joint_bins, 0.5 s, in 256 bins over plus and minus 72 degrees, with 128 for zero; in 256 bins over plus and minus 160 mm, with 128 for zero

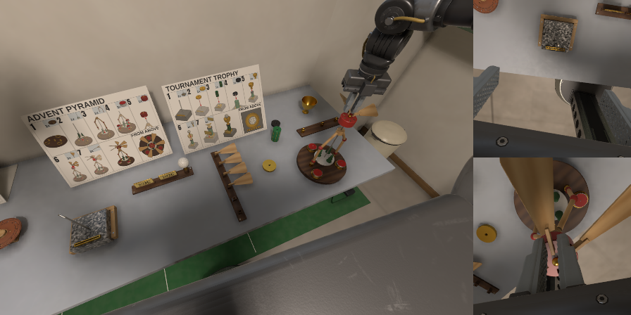R joints 120 57 -133 86 -76 19 142, 498 -532 1052, -4 1 -100, -45 -89 1, 13. L joints -27 140 33 102 -74 41 133, 471 423 1249, 0 0 -100, 0 -100 0, 110. Torso joints 805. Base. Head -17 54. Camera 120 -21 1490, 56 -17 -81, -30 -96 0

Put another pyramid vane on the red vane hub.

135 123 129 141 126 130 107 30 128 128 128 128 128 128 128 255 129 128 128 128 128 128
